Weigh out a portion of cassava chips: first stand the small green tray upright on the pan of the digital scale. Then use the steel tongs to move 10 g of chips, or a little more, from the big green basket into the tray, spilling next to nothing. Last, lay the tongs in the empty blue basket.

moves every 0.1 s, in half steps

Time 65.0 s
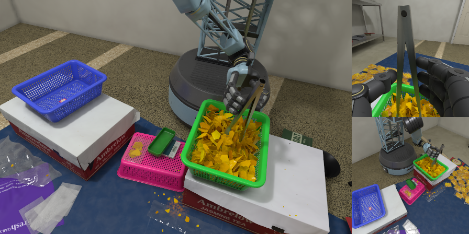C545 R565627394492517402400501509039t500462676i530518678m500524678r470529678e494532437

Rt500500499
Rt500501500
Rt500500501m500501500r500501500
Rt500504500i500498499m500499500r500499500
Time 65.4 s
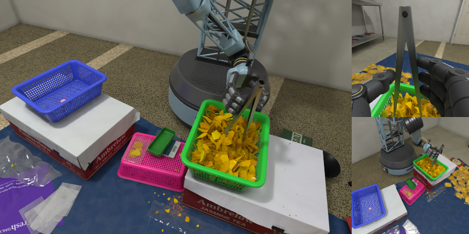C545 R565627394492517402400501509044t500459676i530520678m500526678r470531678e494533437

Rt500509498i500496498m500496499r500496499
R500502500t500508498i500496499m500496499r500496499
R501512498t500501500i500499500m500499500r500499500
R501520498t500497501i500501501m500501501r500501501
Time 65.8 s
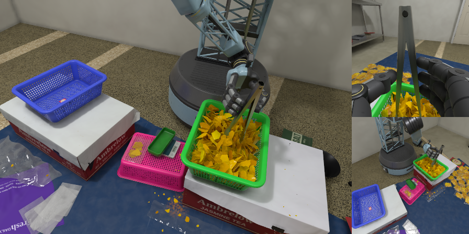C545 R565629394492517402400501509040t500462676i530519678m500525678r470530678e494534437

R500514500m500501500r500501500
Rt500499500
hold
R500500500
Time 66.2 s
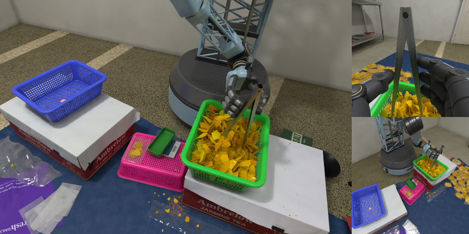C545 R565630394492517402400501509046t500457676i530521679m500526678r470532678e495535437

Rt500501499i500498499r500501500
Rt500505499i500496499m500498500r500499500
Rt500510498i500494498m500496499r500496500
Rt500515497i500492497m500493498r500493499
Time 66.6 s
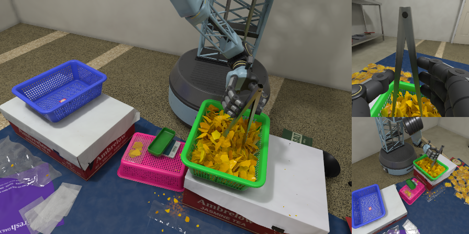C545 R565630394492517402400501509043t500460676i530519678m500525678r470531678e495535437

Rt500515497i500492497m500493498r500493498
Rt500509498i500493498m500495499r500495499
R500502500t500503500i500495500m500497500
R500508500t500500501i500497500
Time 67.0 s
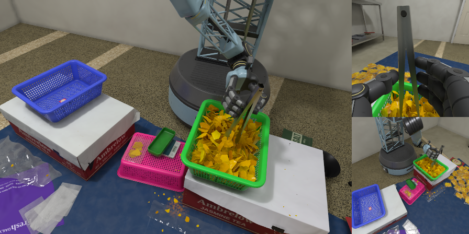C545 R565630394492517402400501509032t500466675i530516678m500521677r470526677e495535437

R499514502t500499501m500499501r500500501
R501520504t500499500
R501522504i500498500m500499500r500501501
R501524503m500500499
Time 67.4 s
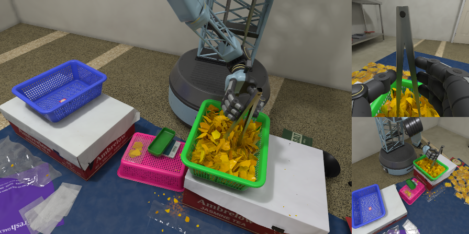C545 R565635395492517402400501509037t500462676i530516678m500522678r470528678e495539437

R499526502t500501500i500498500
R501528504
R501524504i500499499m500499500
R499522504
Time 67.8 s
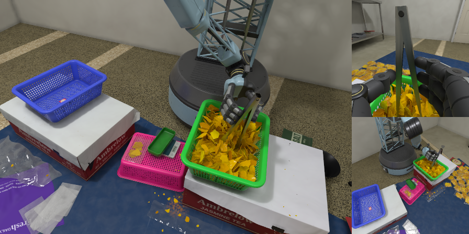C545 R565640395492517402400501509039t500461676i530516678m500523678r470528678e496544437

R499520502
R499516502i500499500
Rm500499500
hold
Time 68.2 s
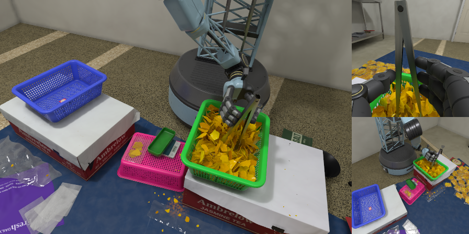C545 R565643396492517402400501509039t500460676i530517679m500523678r470529678e497546437

hold
Rm500499500
hold
hold
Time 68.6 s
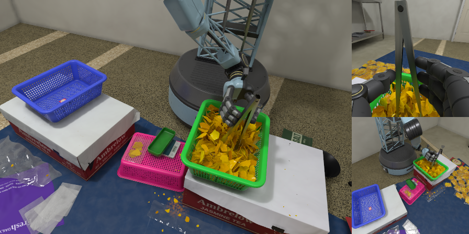C545 R565643396492517402400501509040t500460676i530517679m500523678r470529679e497546437

hold
hold
hold
Rt500504499i500498499m500498499r500498499
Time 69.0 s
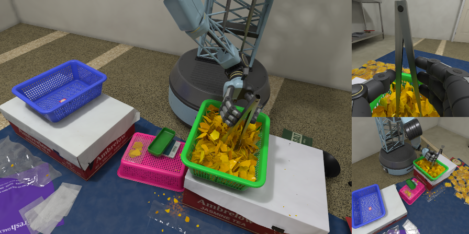C545 R565643396492517402400501509040t500460676i530517679m500523678r470529679e497546437

Rt500508499i500496499m500496499r500496499
Rt500512497i500494498m500494498r500494498
Rt500514497i500493498m500494498r500493498
hold
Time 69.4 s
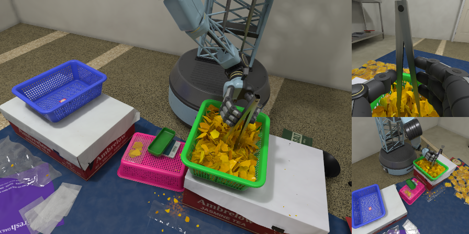C545 R565643396492517402400501509034t500464675i530515678m500521677r470526677e497546437

Rm500495499
Ri500494498m500494499r500495499
Rt500510498i500493498r500495499
hold
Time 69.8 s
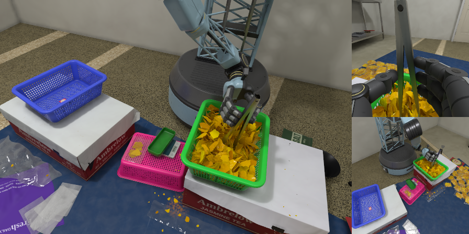C545 R565643395492517402400501509031t500465675i530514678m500519677r470525677e497546437

hold
hold
hold
hold
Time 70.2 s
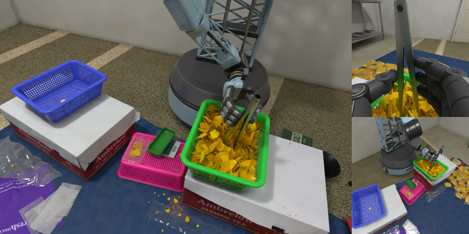C545 R565643395492517402400501509031t500465675i530513678m500519677r470525677e497546437

R500496500
R499488497
R499480497
R499476497t500511498m500495499r500495499
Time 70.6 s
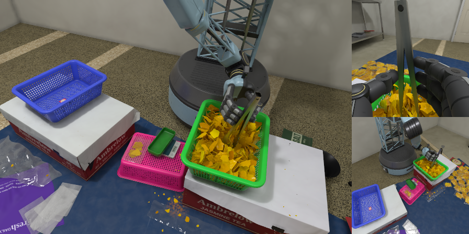C545 R565640395492517402400501509029t500466675i530513678m500519677r470524677e496544437

R499472496e500472494
R497466495i500493498m500495499r500495499
R497460495t500510498i500492498m500494499
R499458497
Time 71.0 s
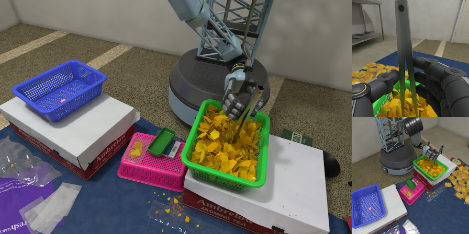C545 R565632394492517402400501509025t500469675i530512678m500517678r470522677e495538436

R499452497t500510498i500492498m500494498r500495499
R500446500
R500440500
R501440498
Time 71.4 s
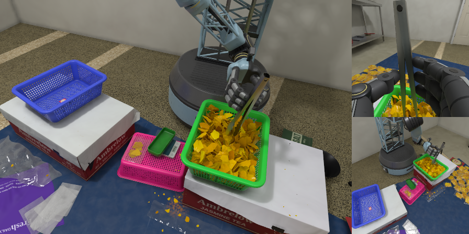C545 R565620394492518402400501509024t500469676i530511678m500516677r470521677e493528437

R501444498
R500452500
R500464500
R500474500
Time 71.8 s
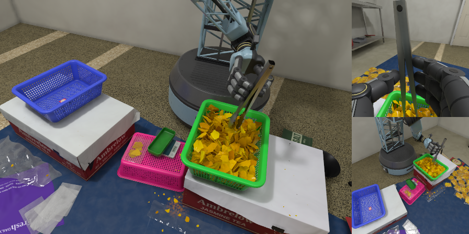C545 R565611394492518402400501509024t500469676i530511678m500516677r470521677e491519438

R500486500
hold
hold
hold
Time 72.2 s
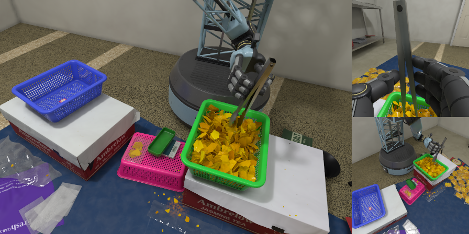C545 R564610394492517402400501509024t500469676i530511678m500516677r470521677e491517438

hold
hold
hold
hold
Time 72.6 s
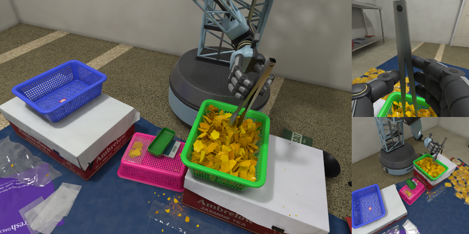C545 R565610394492517402400501509024t500469676i530511678m500516677r470521677e491517438

hold
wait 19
Rt500510497i500492497m500494498r500495498
hold
hold
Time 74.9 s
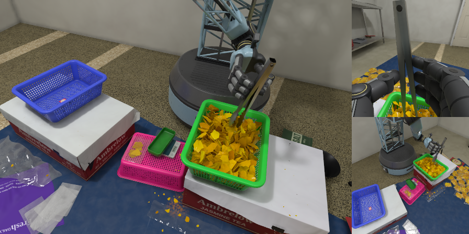C545 R565610394492517402400501509023t500469676i530510678m500515677r470520677e491517438

hold
hold
hold
hold
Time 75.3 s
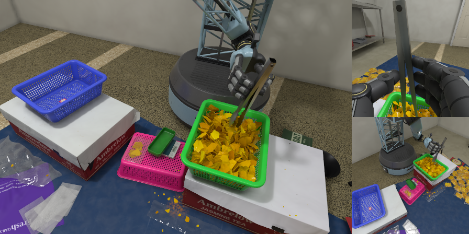C545 R565610394492517402400501509023t500469675i530510678m500515677r470520677e491517438

hold
hold
hold
hold
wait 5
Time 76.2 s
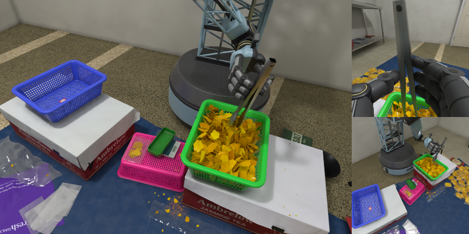C545 R565610394492517402400501509023t500469675i530510678m500515677r470520677e491517438

hold
Re506496495
Re522486482
Re539474468
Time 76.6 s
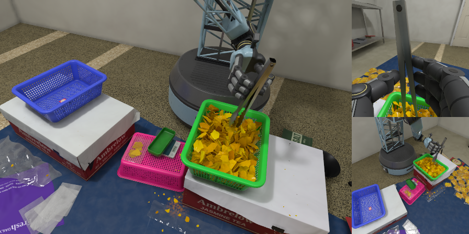C545 R564610394492517402400501509023t500469675i530510678m500515677r470520677e493516437

Re547468462
Re551472464
Re553472464
Re554476467
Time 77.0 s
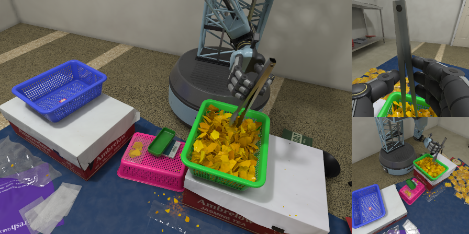C545 R564610394492517402400501508023t500469675i530510678m500515677r470520677e504509429

Re556474467
Re556476469
R500500500e555478471
Re557480472
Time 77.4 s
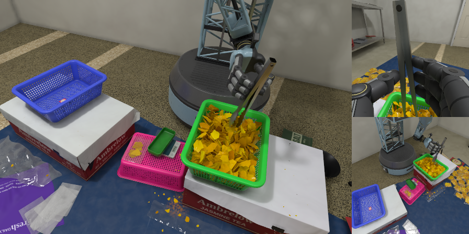C545 R564610394492517402400501508023t500469675i530510678m500515677r470520677e516504422

Re558484474
Re558482476
Re557484478
Re559484479
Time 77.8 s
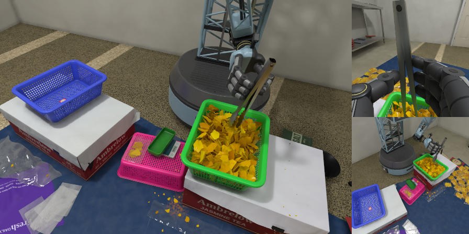C545 R564610394492517402400501508023t500469675i530510678m500515677r470520677e528500417

Re561484479
Re562488482
Re562490484
Re559490485
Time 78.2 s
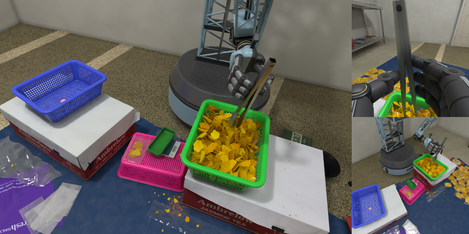C545 R564610394492517402400501508023t500469675i530510678m500515677r470520677e542497413

Re559492487
Re562494488
Re562494490
Re559494491
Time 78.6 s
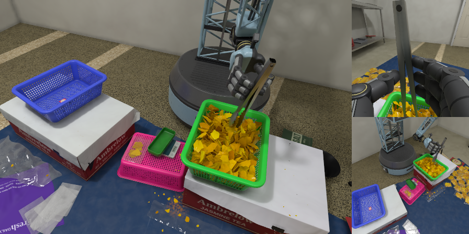C545 R564610394492517402400501508023t500469675i530510678m500515677r470520677e555496410

Re561494492
Re565496493
Re564500495
Re562500496
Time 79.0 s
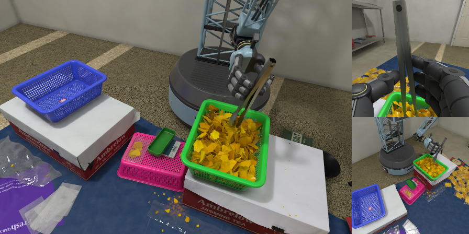C545 R564610394492517402400501508023t500469675i530510678m500515677r470520677e569495409

R497500501e559502498
R487502508499504502500e545510497
R470502516499508502500e511512497
R450504526500510500500e478516495
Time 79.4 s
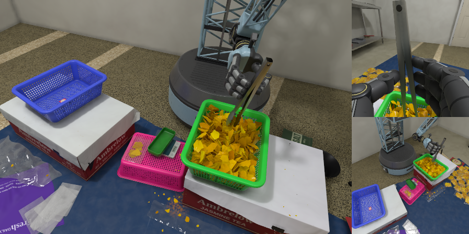C545 R561610395490517402401500511023t500469675i530510678m500515677r470520677e577497408

R435506532500514500500e470522495
R427508538500516500500e523534493
R423508539500516500500e564550495
R422506541500516500500e562554496
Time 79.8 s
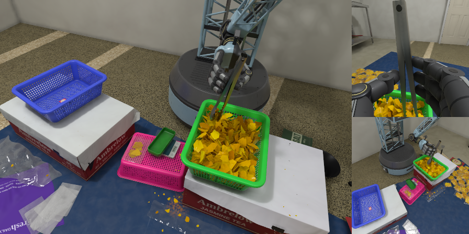C545 R546612403480517404402501520023t500469675i530510678m500515677r470520677e581505407

R419506540500518500500e530552499
R420508540500518500500e503546497
R420508540500518500500e484542497
R418508541499518502500e470536495
